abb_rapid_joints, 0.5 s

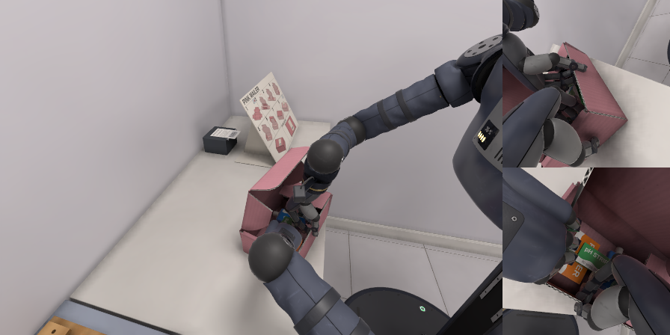R joints 49 13 -70 104 42 -109 96, 405 21 53, -43 14 -89, 83 -32 -45, 0, tips 16 34 124, 21 48 124, 8 51 125, -13 50 122, -27 49 109. L joints 24 33 -31 102 77 -76 -81, 470 104 40, 31 -19 -93, 33 94 -8, 23, tips 16 -30 123, 21 -68 126, 4 -66 125, -12 -62 122, -28 -62 109. Torso joints 685. Base. Camera 413 461 543, 25 -79 -56, -96 -28 -4
T_ROB_R: MoveAbsJ [49.2,12.8,-69.5,104.3,42.0,-108.7,95.8], vmax, fine, tool0;
T_ROB_R: g_MoveTo 0.3;
T_ROB_R: Set_thumb [16.1,33.8,123.6];
T_ROB_R: Set_index [20.6,47.8,124.0];
T_ROB_R: Set_middle [8.4,50.6,124.8];
T_ROB_R: Set_ring [-13.1,50.2,122.4];
T_ROB_R: Set_little [-27.2,48.9,109.3];
T_ROB_L: MoveAbsJ [24.2,32.6,-31.4,102.2,76.9,-75.6,-81.3], vmax, fine, tool0;
T_ROB_L: g_MoveTo 22.5;
T_ROB_L: Set_thumb [16.3,-29.6,123.2];
T_ROB_L: Set_index [21.2,-68.3,125.6];
T_ROB_L: Set_middle [3.7,-66.0,124.8];
T_ROB_L: Set_ring [-12.4,-62.3,121.7];
T_ROB_L: Set_little [-27.9,-62.4,109.0];
Set_torso [685.1];
Set_base [0.0,0.0,0.0];

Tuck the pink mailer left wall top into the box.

T_ROB_R: MoveAbsJ [54.7,13.8,-76.4,109.6,41.9,-108.3,101.6], vmax, fine, tool0;
T_ROB_R: g_MoveTo 9.8;
T_ROB_R: Set_thumb [16.3,28.0,124.2];
T_ROB_R: Set_index [22.6,52.9,124.7];
T_ROB_R: Set_middle [8.8,55.8,125.3];
T_ROB_R: Set_ring [-13.3,55.7,122.7];
T_ROB_R: Set_little [-27.1,54.2,109.3];
T_ROB_L: MoveAbsJ [24.1,32.2,-31.9,100.2,76.1,-75.0,-82.5], vmax, fine, tool0;
T_ROB_L: g_MoveTo 7.4;
T_ROB_L: Set_thumb [16.3,-37.2,121.7];
T_ROB_L: Set_index [20.9,-60.3,124.1];
T_ROB_L: Set_middle [3.9,-63.1,124.4];
T_ROB_L: Set_ring [-12.2,-61.4,121.4];
T_ROB_L: Set_little [-27.5,-62.7,108.9];
